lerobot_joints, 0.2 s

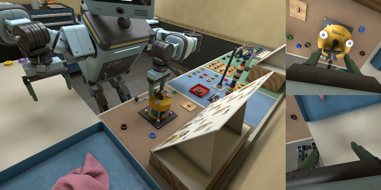R joints 68 128 -22 131 124 -82 20, 295 -439 211, 0 0 -100, 0 -100 0, 110. L joints 131 7 -84 91 -83 97 -89, 467 -40 140, 0 0 -100, 9 -100 0, 72. Torso joints 291. Base. Camera 862 -513 577, -57 55 -61, 66 75 6
{"right_j1.pos": 67.7, "right_j2.pos": 128.0, "right_j3.pos": -22.3, "right_j4.pos": 130.9, "right_j5.pos": 124.4, "right_j6.pos": -81.9, "right_j7.pos": 20.1, "right_grip.pos": 100, "left_j1.pos": 131.0, "left_j2.pos": 6.7, "left_j3.pos": -83.8, "left_j4.pos": 91.4, "left_j5.pos": -82.9, "left_j6.pos": 96.7, "left_j7.pos": -89.4, "left_grip.pos": 65, "t1.pos": 291.4, "forward.pos": 0.0, "left.pos": 0.0, "turn_left.pos": 0.0}

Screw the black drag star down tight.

{"right_j1.pos": 67.8, "right_j2.pos": 128.0, "right_j3.pos": -22.3, "right_j4.pos": 130.9, "right_j5.pos": 124.4, "right_j6.pos": -81.9, "right_j7.pos": 20.1, "right_grip.pos": 100, "left_j1.pos": 131.6, "left_j2.pos": 6.9, "left_j3.pos": -84.5, "left_j4.pos": 91.2, "left_j5.pos": -82.4, "left_j6.pos": 96.0, "left_j7.pos": -62.9, "left_grip.pos": 65, "t1.pos": 291.4, "forward.pos": 0.0, "left.pos": 0.2, "turn_left.pos": 0.0}
